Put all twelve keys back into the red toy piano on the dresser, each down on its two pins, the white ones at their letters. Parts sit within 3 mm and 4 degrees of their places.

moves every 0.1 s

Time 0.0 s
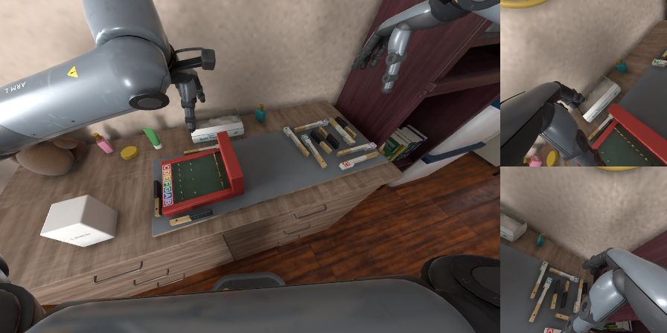C553 R574546348502600497491503600096t517487622i529606623m506607625r482607621e627530250 L467563336498600500509501400096t517513622i529394623m506393625r482393621e391545270 E496552

R503500496 L499501498 B500500500
R502499496e498514525 L498499498
R503493497501500501500e498506522 L499493498e505496506
R503485496e498500522 L499485498e505489507
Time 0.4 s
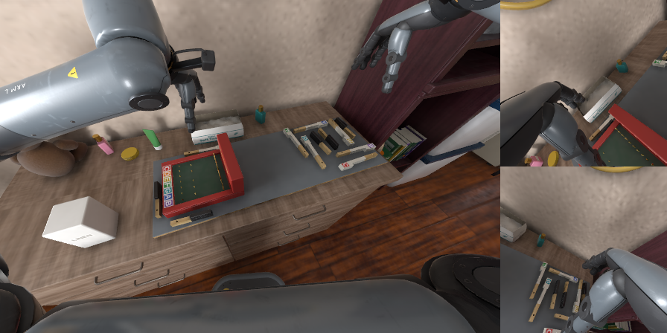C554 R574546348502600497491503600096t517487622i529606623m506607625r482607621e626530250 L467563335498600500509501400096t517513622i529394623m506393625r482393621e391546269 E496552

R503478495e498498526 L499478497e505484507
R503474495e497496528 L499473497e506480507
R503476496e497496527 L500475498e506481508
R503479496e497496526 L500479499e506484508
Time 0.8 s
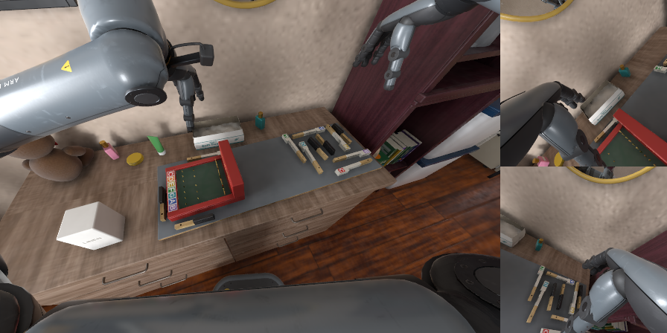C553 R574545348502600497491503600096t517487622i529606623m506607625r482607621e626531251 L467561335498600500509501400096t517513622i529394623m506393625r482393621e391546269 E496552

R504481496e498496524 L500481498e506484508
R504479495e498495524 L500479498e506483507
R503479495e498494525 L500478498e506482507
R503479495e497494525 L500479498e505482507
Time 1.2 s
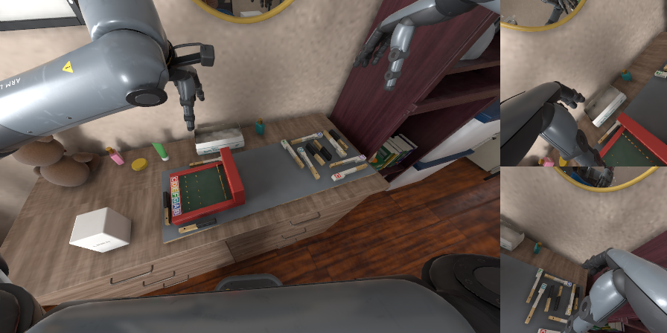C553 R574545348502600497491503600096t517487622i529606623m506607625r482607621e626531250 L467561335498600500509501400096t517513622i529394623m506393625r482393621e392546269 E496552

R504481496e498496525 L499481498e505484507
R504485496e498496524 L499484498e505486506
R503491496e499501523 L500490497e505491506
hold
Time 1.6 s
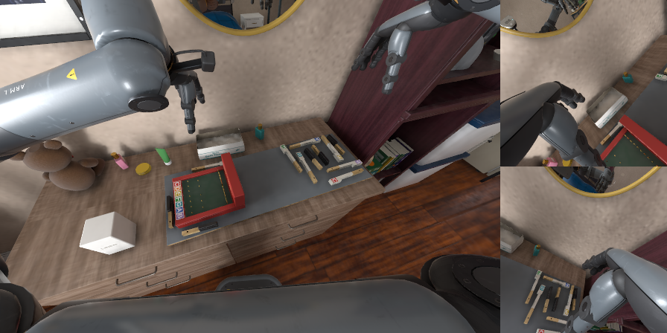C553 R574547347502600497490503600096t517487622i529606623m506607625r482607621e627529249 L467563335498600501509501400096t517513622i529394623m506393625r482393621e391546269 E496552

L500500498
hold
hold
hold
B500500501
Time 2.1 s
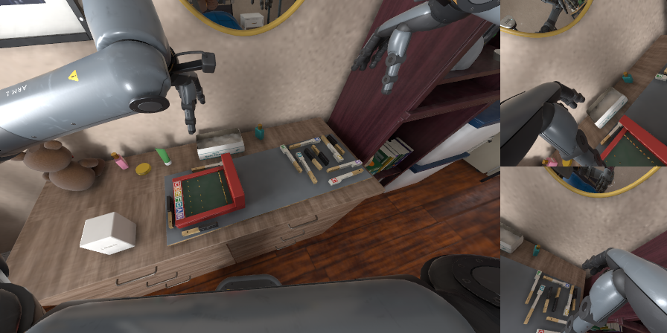C553 R574547347502600497491503600096t517487622i529606623m506607625r482607621e626529248 L467564335498600500509501400096t517513622i529394623m506393625r482393621e391546269 E496552

R504500495 B500500506
B500500514
B499500523
R502500496 L497500498 B499500530
